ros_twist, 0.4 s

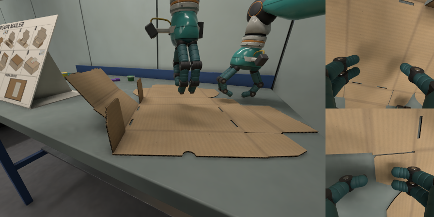R 639 -208 21, 0 10 -99, -3 99 10, 36, tips 0 -27 130, 12 26 131, -12 26 131. L 530 -21 82, -2 -2 -100, 98 18 -2, 69, tips 0 44 143, 12 -42 143, -12 -42 143. Base. Head 4 22. Camera 196 6 152, 92 6 -38, 6 -100 0

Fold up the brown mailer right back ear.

right_twist: {linear: {x: 0.000, y: 0.000, z: 0.000}, angular: {x: 0.00, y: 0.00, z: 0.00}}
right_gripper: {position: 0.037}
right_thumb: {thumb_x: 0.000, thumb_y: 0.000, thumb_z: 0.000}
right_index: {index_x: 0.000, index_y: 0.000, index_z: 0.000}
right_middle: {middle_x: 0.000, middle_y: 0.000, middle_z: 0.000}
left_twist: {linear: {x: 0.001, y: -0.028, z: -0.141}, angular: {x: 0.03, y: -0.02, z: -0.31}}
left_gripper: {position: 0.079}
left_thumb: {thumb_x: 0.000, thumb_y: 0.007, thumb_z: 0.005}
left_index: {index_x: 0.000, index_y: -0.009, index_z: 0.005}
left_middle: {middle_x: 0.000, middle_y: -0.009, middle_z: 0.005}
cmd_vel: {linear: {x: 0.000, y: 0.000}, angular: {z: 0.000}}
head: {pan: 0.00, tilt: 0.00}
